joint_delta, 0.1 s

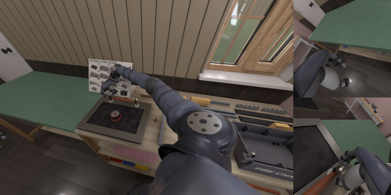R joints 72 37 -61 41 98 -69 -58, 695 -330 99, 0 0 -100, 60 80 0, 34, tips 15 22 124, 24 71 125, 6 71 125, -10 40 66, -21 39 60. L joints 74 29 -63 61 59 -63 16, 738 207 154, 0 0 -100, -97 22 0, 29, tips 15 -24 125, 24 -69 125, 6 -69 126, -10 -40 66, -21 -39 60. Torso joints 658. Base. Head -51 42. Camera 103 -65 596, 47 -57 -67, -77 -63 0

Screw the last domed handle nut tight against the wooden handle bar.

R500501500502499501502494t500503500i500497500m501496500r500500500l500500500 L500500500501500500501501t500500500m500500500r500501499l500500500 B500500500
